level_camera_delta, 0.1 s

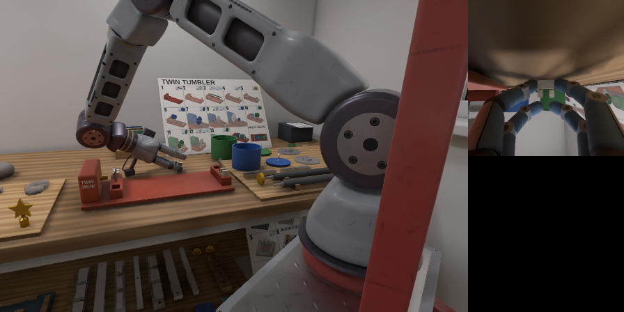R -164 260 810, 70 48 52, -60 0 80, 22, tips 18 -19 147, 18 19 147, -18 12 145, -18 -13 145. Base. Camera 290, 1 28 96, 100 -3 0

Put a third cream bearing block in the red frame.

R500500500500500500501t500500500i500500500m500502500r500498500 B500500500
